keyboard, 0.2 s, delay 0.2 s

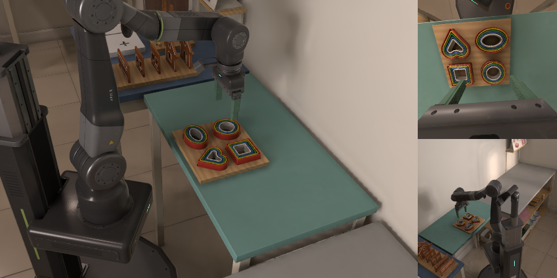R 80 745 1059, 0 100 0, -41 0 91, 95. Base. Camera 877, 3 64 77, 100 -4 0

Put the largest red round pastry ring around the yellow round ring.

> r1 s1 z15
